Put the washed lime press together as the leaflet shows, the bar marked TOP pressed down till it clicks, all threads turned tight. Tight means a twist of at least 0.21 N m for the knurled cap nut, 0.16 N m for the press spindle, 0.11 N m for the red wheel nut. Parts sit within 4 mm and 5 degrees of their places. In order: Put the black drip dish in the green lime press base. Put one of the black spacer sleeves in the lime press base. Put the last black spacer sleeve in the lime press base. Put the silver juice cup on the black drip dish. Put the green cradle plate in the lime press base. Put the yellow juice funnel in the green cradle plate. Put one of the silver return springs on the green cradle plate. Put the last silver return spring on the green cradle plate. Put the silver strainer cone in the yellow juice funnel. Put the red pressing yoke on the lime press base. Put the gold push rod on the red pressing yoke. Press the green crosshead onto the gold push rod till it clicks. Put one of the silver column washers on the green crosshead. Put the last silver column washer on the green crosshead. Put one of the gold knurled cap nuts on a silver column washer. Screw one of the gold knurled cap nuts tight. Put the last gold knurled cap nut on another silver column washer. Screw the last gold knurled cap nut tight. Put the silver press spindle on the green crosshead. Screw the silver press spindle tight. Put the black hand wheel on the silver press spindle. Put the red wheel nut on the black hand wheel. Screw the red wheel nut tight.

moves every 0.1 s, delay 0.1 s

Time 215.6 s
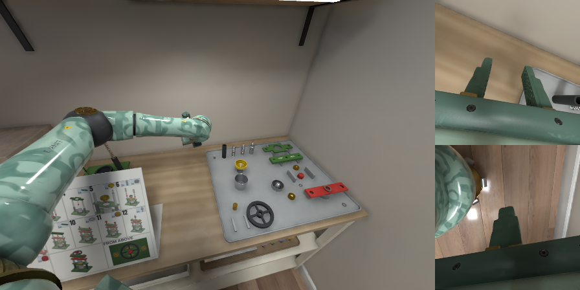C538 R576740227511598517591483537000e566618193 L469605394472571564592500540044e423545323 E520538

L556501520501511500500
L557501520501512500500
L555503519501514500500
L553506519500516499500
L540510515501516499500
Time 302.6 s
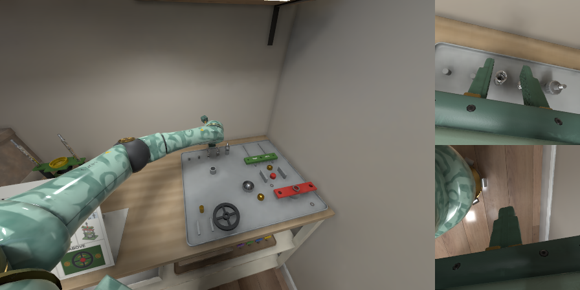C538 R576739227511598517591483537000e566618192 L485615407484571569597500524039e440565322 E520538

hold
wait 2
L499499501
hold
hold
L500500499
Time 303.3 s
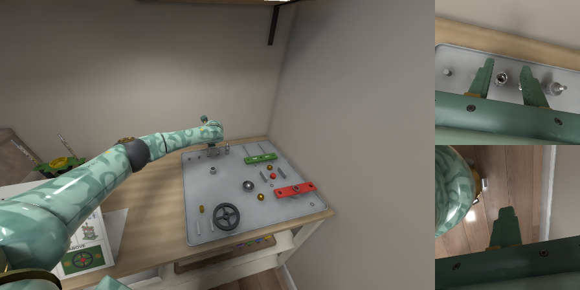C538 R576739227511598517591483537000e566618192 L485615408484571569597499524039e440565322 E520538

hold
L499507500
L499518500
L499527500
L499528500500499501500
L500524499
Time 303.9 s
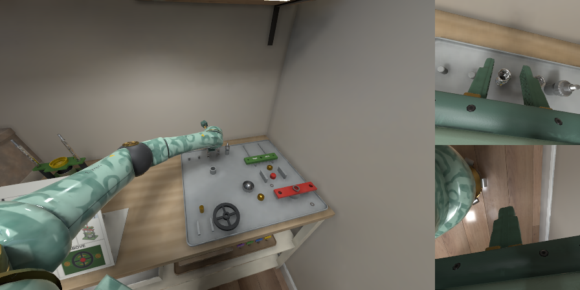C538 R576739227511598517591483537000e566618192 L484623408483571569597500524039e442568321 E520538

L501515499500500500500
L500508499
L499503500
hold
hold
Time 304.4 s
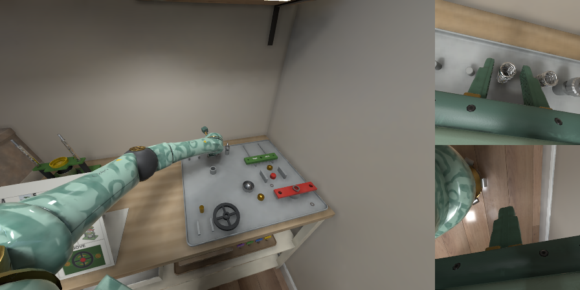C538 R576739227511598517591483537000e566618192 L484630408483571568597500524039e445571320 E520538

L500500499500500500497
hold
L500499500500500500497
L500499500
L500499500500500500497
hold
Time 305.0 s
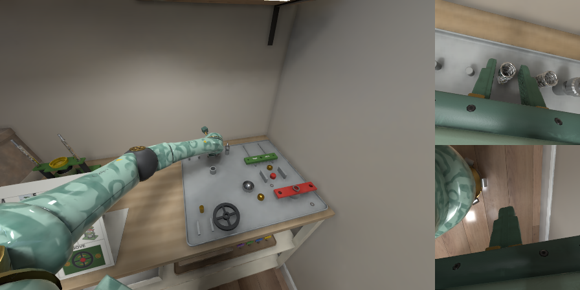C538 R576739227511598517591483537000e566618192 L484630408483571568597500524033e446571320 E520538

L500499500500500500497
hold
L500500500500500500497
hold
L500500499500500500497
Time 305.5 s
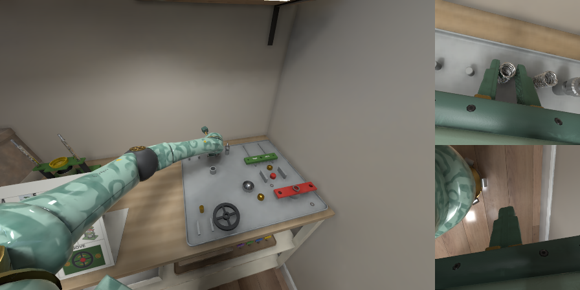C538 R576739227511598517591483537000e566618192 L484630408483571568597500524024e446571320 E520538

hold
L499499500500500500497
L499499500
hold
hold
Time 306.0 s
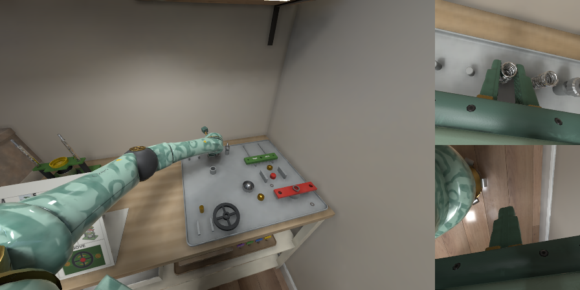C538 R576739227511598517591483537000e566618192 L484630408483571568597500524020e445571320 E520538

L500497500
L500491500
L500484500
L500478499
L500480499
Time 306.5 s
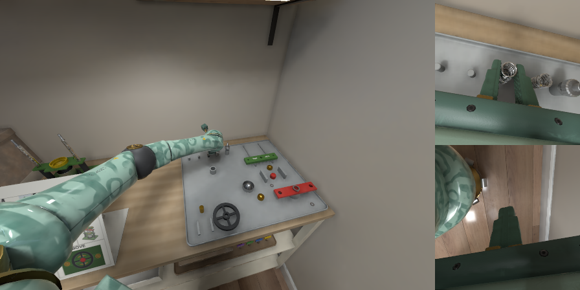C538 R576739227511598517591483537000e566618192 L484625408483571568597500524020e444570321 E520538

L500488500
hold
hold
hold
L489484503
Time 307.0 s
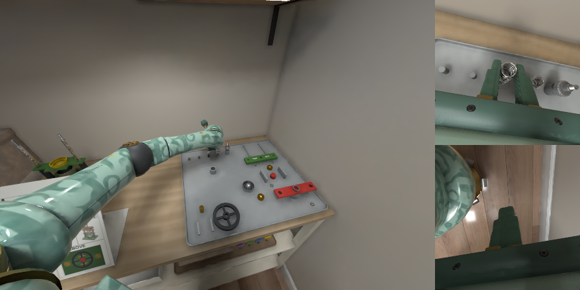C538 R576739227511598517591483537000e566618192 L484621408483571568597500524020e442568321 E520538

L477469507
L466461509e467479504
L459462508
L454464507
L452466505
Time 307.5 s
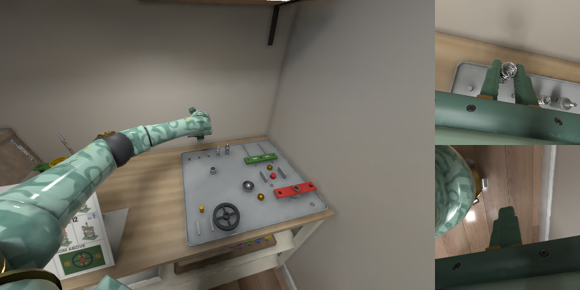C538 R576739227511598517591483537000e566618192 L469605411483571568597500524020e430561322 E520538

L450469502
L449471500
L448473498500499500500
L448474497
L447476494
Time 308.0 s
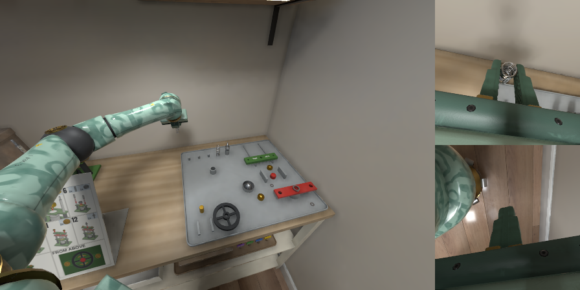C538 R576739227511598517591483537000e566618192 L443590411483571568597500525020e410554318 E520538

L446477493
L446479491
L446480490
L447481488
L446481487
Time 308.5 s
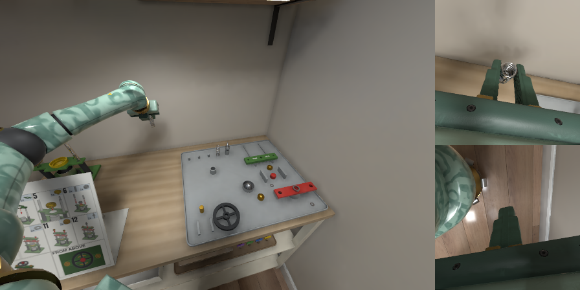C538 R576739227511598517591483537000e566618192 L415579406482571568597500525020e392548307 E520538

L447483485
L446484484
L446485483
L446486482
L447487481
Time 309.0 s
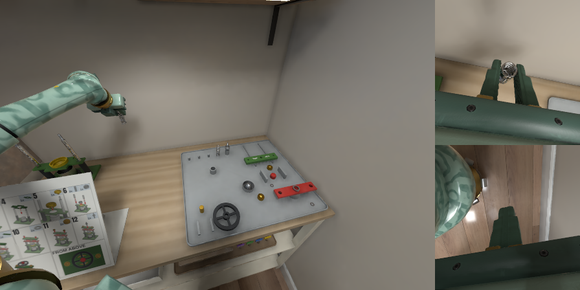C538 R576739227511598517591483537000e566618192 L387570398482571568597500525020e379544293 E520538

L447488480
L447489479
L448490477
L448491476500499500500
L448492476
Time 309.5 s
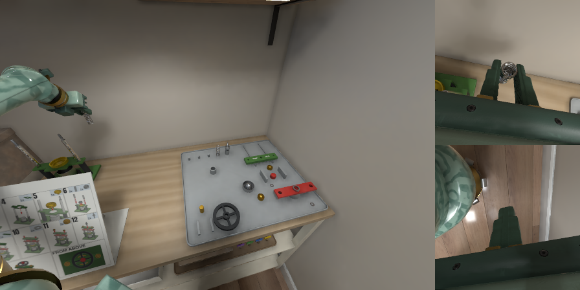C538 R576739227511598517591483537000e566618192 L360565387482571568597500525020e371540279 E520538

L451495476
L456498477
L465502481e495501488
L475505486
L487504492
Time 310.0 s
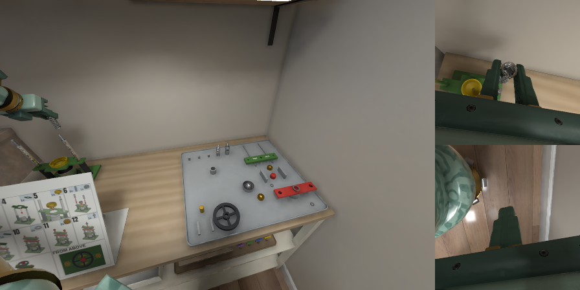C538 R576740227511598517591483537000e566618192 L337564375482571569597500526020e367538270 E520538

hold
hold
hold
hold
L500500500
L503500499
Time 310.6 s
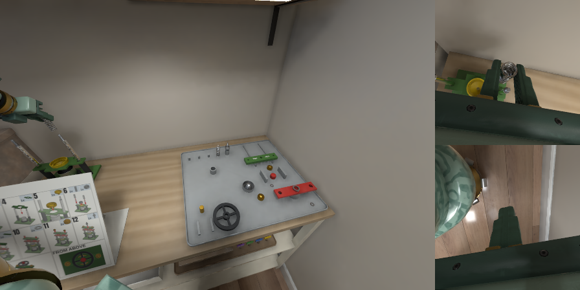C538 R576740227511598517591483537000e566618192 L335565374482571568597500526020e367538269 E520538

L507502496
L511504493499500500500
L511506491
L509509494
L504513497
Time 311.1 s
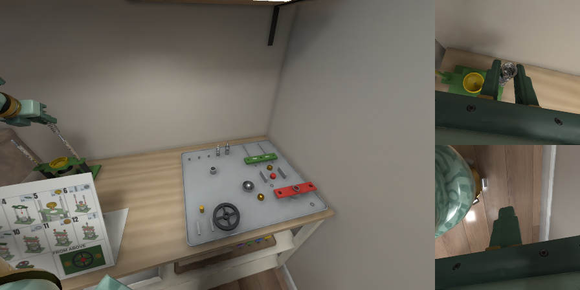C538 R576740227511598517591483537000e566618192 L339567371482571568597500526020e366538265 E520538

L502515499
L500514499
L500509499
L500504499
hold
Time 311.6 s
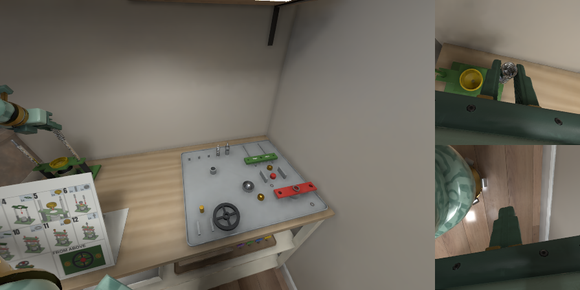C538 R576740227511598517591483537000e566618192 L340574371482571568597500526020e366537263 E520538

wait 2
L500501500
L500503500
hold
L501502500
hold
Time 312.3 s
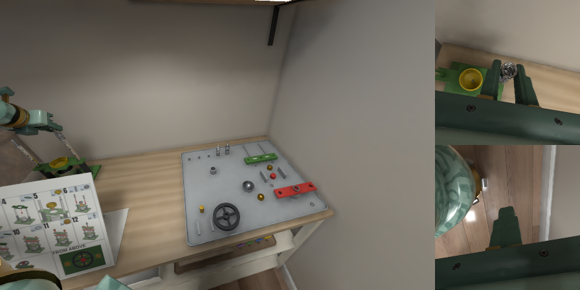C538 R576740227511598517591483537000e566618192 L340575371482571568597500526020e366537263 E520538

L500502500
L500503500
L500504499
hold
L500500500
